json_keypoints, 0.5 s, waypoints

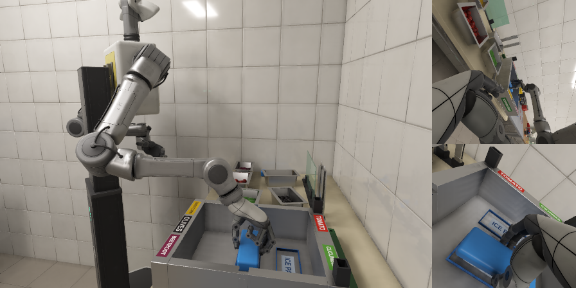R 165 -679 58, -7 6 -100, 74 -67 -9, 50, tips 13 15 134, 26 81 135, 7 82 135, -11 47 60. L 98 -17 214, -55 -80 24, -68 59 43, 104, tips 9 10 133, 25 -112 135, 6 -113 135, -11 -113 131. Base. Camera -255 -1215 490, 49 84 -21, 86 -51 -1
{"right": {"points": [173.2, -686.4, 177.3, 139.3, -655.7, 61.0, 191.0, -702.2, 54.6], "thumb": [12.8, 15.2, 133.8], "index": [26.2, 80.9, 135.3], "middle": [7.3, 81.6, 135.0], "ring": [-11.0, 47.0, 60.1]}, "left": {"points": [163.9, 79.8, 186.2, 56.2, 19.9, 241.3, 140.5, -53.1, 187.7], "thumb": [8.8, 9.9, 133.1], "index": [24.9, -112.4, 134.9], "middle": [6.5, -112.6, 135.3], "ring": [-11.4, -113.3, 131.3]}, "base": [0.0, 0.0, 0.000]}

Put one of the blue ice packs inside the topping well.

{"right": {"points": [174.9, -685.4, 175.6, 146.3, -659.8, 58.6, 187.4, -696.7, 53.6], "thumb": [14.8, 37.2, 130.8], "index": [24.8, 69.1, 133.2], "middle": [6.6, 71.5, 132.3], "ring": [-11.0, 47.1, 60.2]}, "left": {"points": [163.8, 79.7, 185.9, 56.1, 19.9, 241.2, 140.3, -53.2, 187.7], "index": [24.9, -112.5, 134.8], "middle": [6.5, -112.5, 135.3]}}
